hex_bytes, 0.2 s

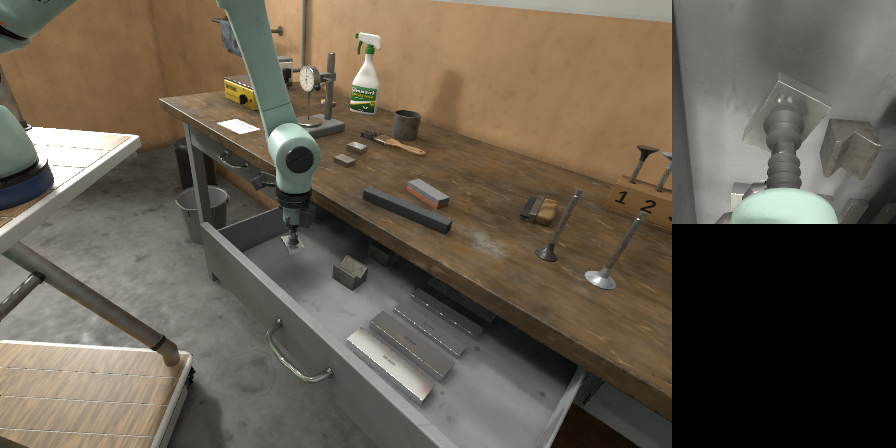R -58 443 595, 0 100 0, 36 0 93, 0. Camera 542, 4 55 83, 100 -7 0

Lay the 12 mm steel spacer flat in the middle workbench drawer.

7FE7FBA1D8008007FFFFF
